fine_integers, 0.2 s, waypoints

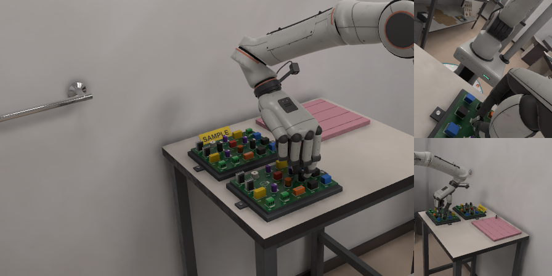R 493 108 51, -5 -1 -100, -100 -6 5, 0, tips 21 53 175, 23 82 177, 10 64 90, -14 61 80, -31 59 73. Base. Camera -331 739 654, 81 -39 -44, -46 -88 -8
49332,10754,5125,22545,-21279,-395,0,2070,5263,17495,2296,8191,17735,970,6375,8981,-1436,6123,8000,-3133,5893,7269,0,0,0

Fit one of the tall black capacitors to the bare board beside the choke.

49327,10770,5291,22505,-21311,-414,0,2743,9438,15486,3151,3906,15469,965,6372,8963,-1499,6107,7990,-3047,5877,7303,-3,-2,0
